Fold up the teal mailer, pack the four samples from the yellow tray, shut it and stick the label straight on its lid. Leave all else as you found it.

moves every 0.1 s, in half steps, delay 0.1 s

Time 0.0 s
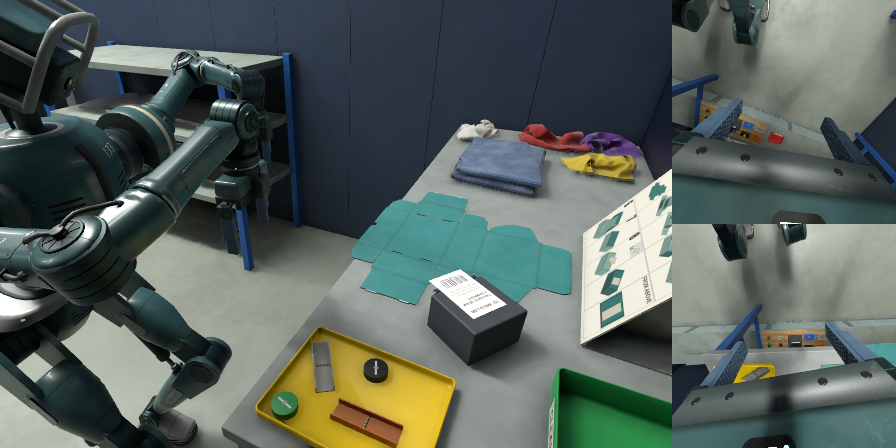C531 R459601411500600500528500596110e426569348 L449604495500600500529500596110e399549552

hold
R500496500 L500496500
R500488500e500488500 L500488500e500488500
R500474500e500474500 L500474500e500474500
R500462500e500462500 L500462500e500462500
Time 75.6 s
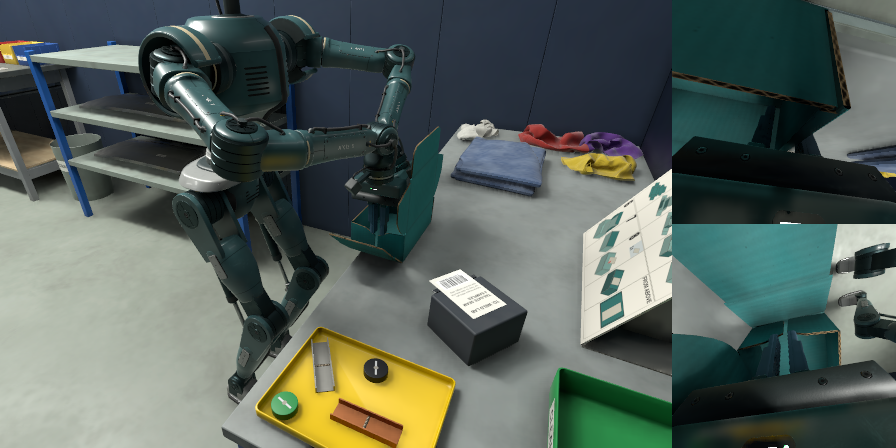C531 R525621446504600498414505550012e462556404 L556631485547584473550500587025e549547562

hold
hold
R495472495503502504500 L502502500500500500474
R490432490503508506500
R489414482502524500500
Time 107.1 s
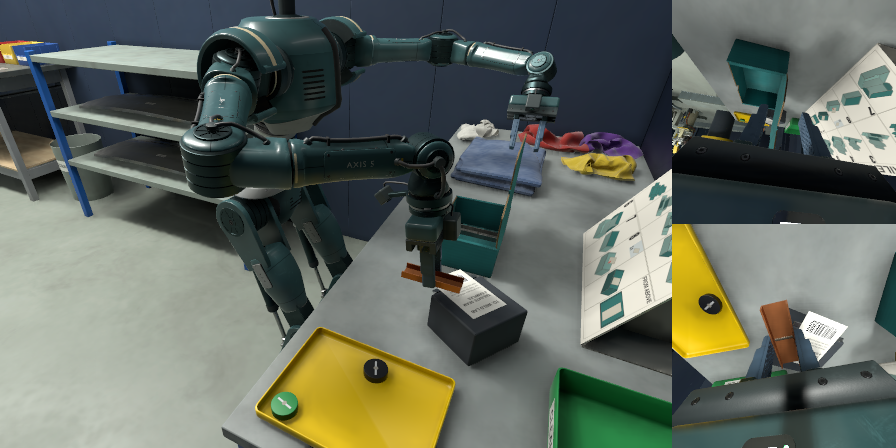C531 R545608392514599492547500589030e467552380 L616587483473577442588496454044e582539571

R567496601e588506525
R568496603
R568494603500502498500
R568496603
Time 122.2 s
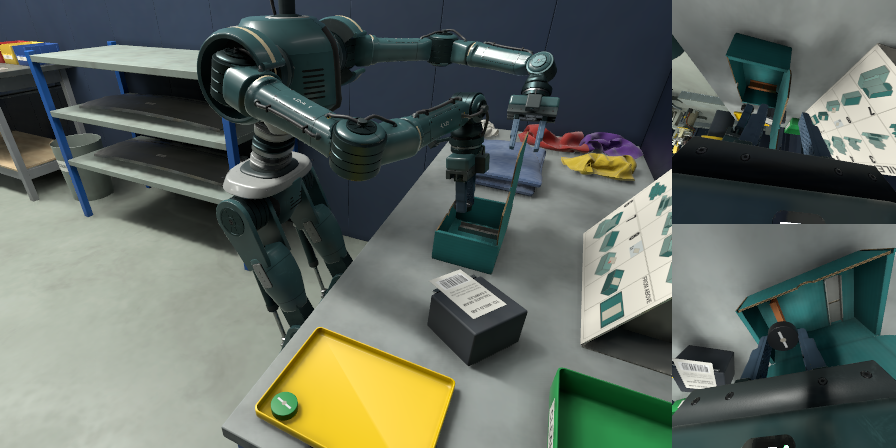C531 R577608454513599491554500584038e512557410 L616587483473577442588496454044e582539571

R522602533500488500500
R506610509e496546521
R500592500e492536512
R497568496502500498500e493528507
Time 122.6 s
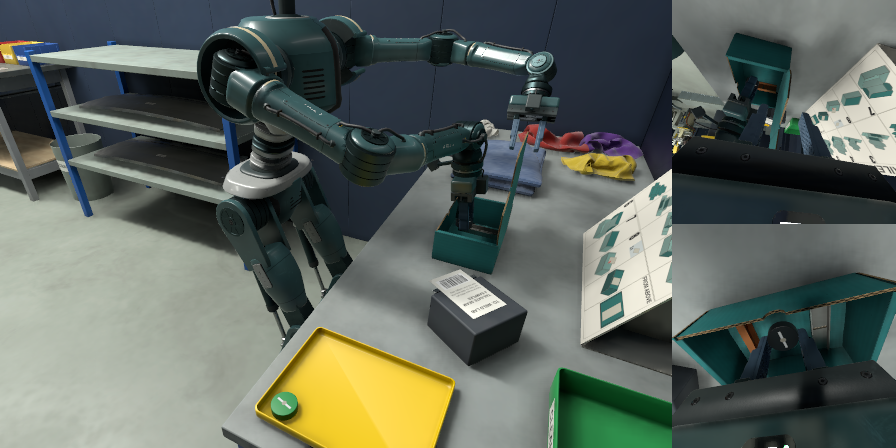C531 R580628459513599492549501587038e514566417 L616587483473577442588497454044e582539571

R498550498
R500526498
hold
hold
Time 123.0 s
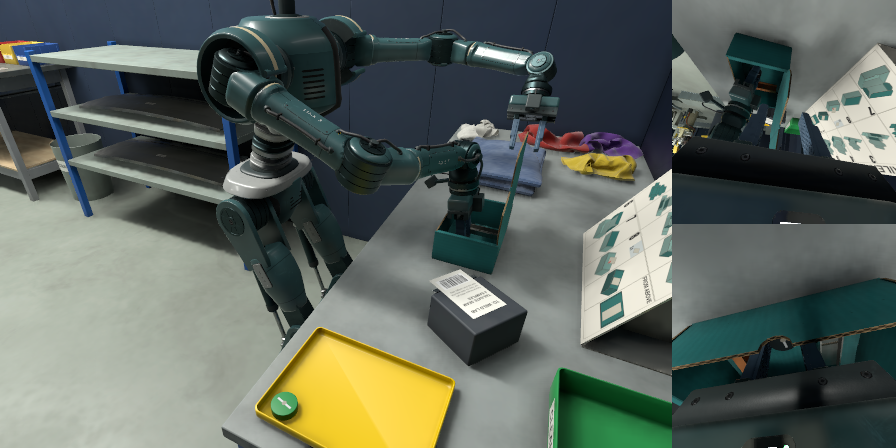C531 R580635459514599493549499587038e513569418 L616587483473577442588497454044e582539571

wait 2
R500500500500500500514
R500500500498500500512
hold
R500500500500500500500
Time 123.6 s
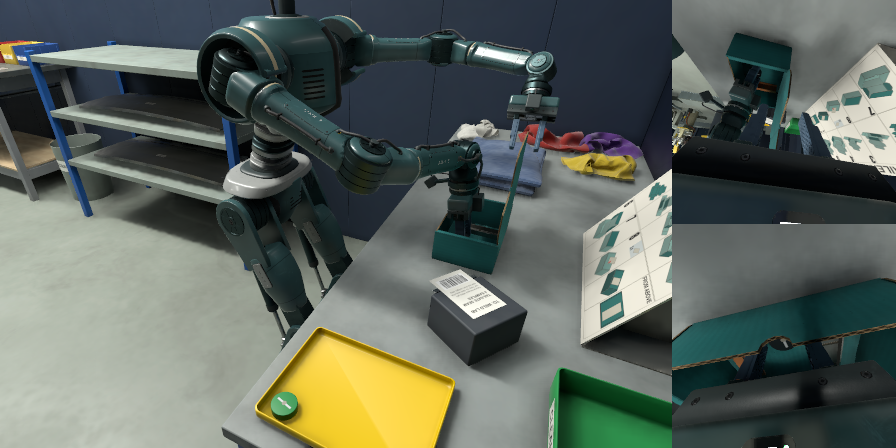C531 R580635459514599492549500587050e513569418 L616587483473577442588497454044e582539571

R500474500
R500424500
R500388498
R495378493
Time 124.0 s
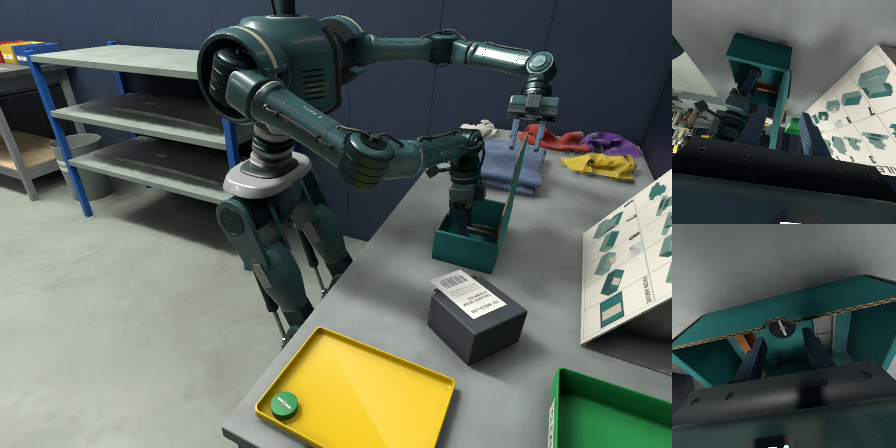C531 R580621459514599492549500587050e514563415 L616587483472577442588497454044e582539571

R475402474500494502503e488450457
R449436442500486502500
R428474418500480502500
R420494409500478500495
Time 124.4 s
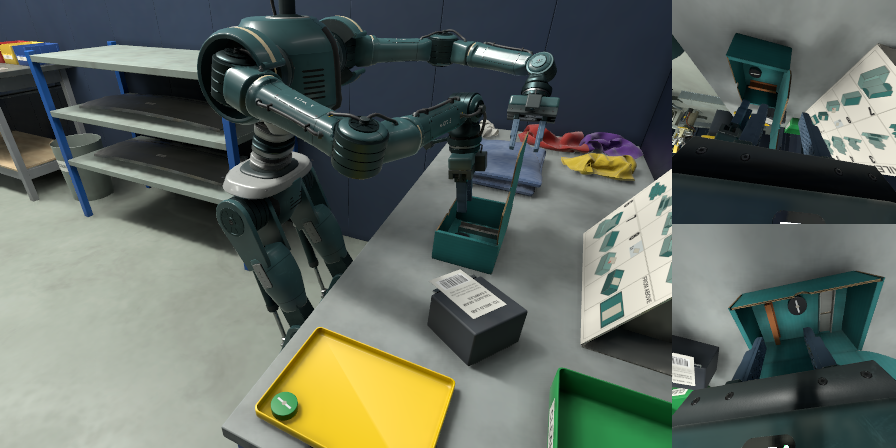C531 R571607448515599494541500591053e506556402 L616587483472577442588497453044e582539571

R418502407500478500500
R416504408500478502500
R416506408500478502500e391486439
R418506407500478502500e389478447
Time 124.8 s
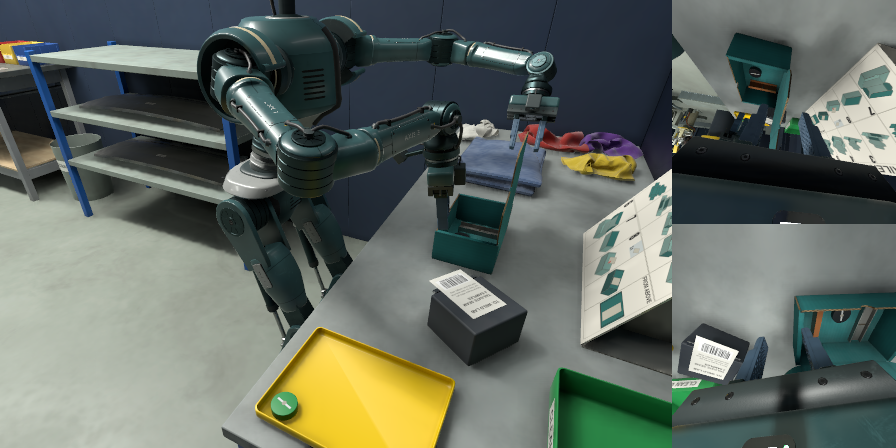C531 R553607428516599496526500597048e483555386 L616587483472577442588497453044e582539571

R418504407500478502500
R416502410500478502500
R416502410500478500500
R418504409500478500500
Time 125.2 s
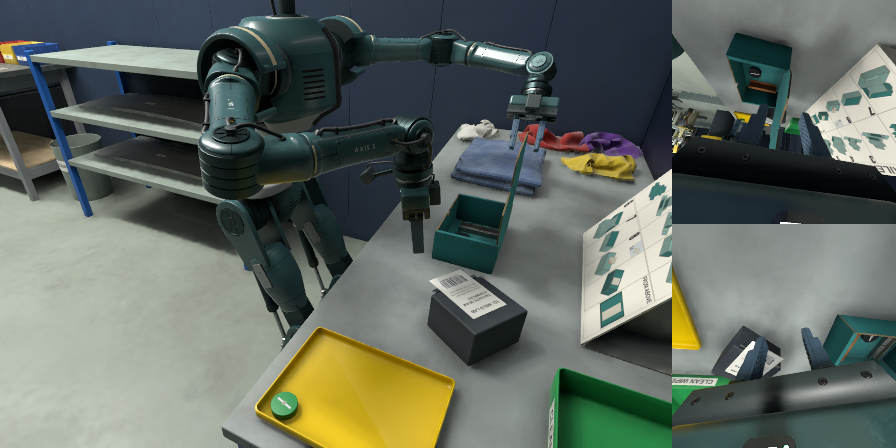C531 R536608409516599499509500600048e458551379 L616587483472577442588497453044e582539571

R418504409500478502500
R418502409500478502500
R418502409500478500500
R418504409500478500500
